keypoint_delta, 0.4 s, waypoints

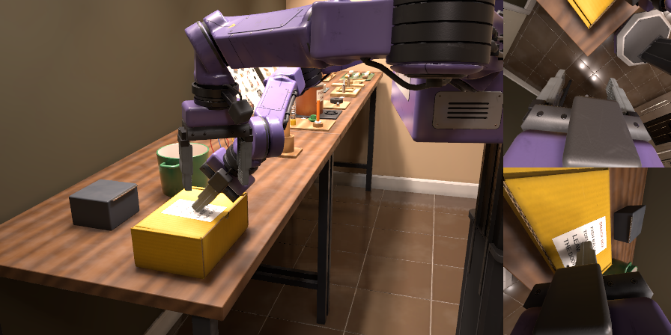R -117 410 954, -63 74 24, -69 -67 26, 0. L -65 277 746, -5 100 4, 96 4 29, 80. Base. Camera 508, -1 33 94, 100 3 0

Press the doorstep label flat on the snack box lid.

R474495509501500500501500500 L499501500500499500500499500 B500500500
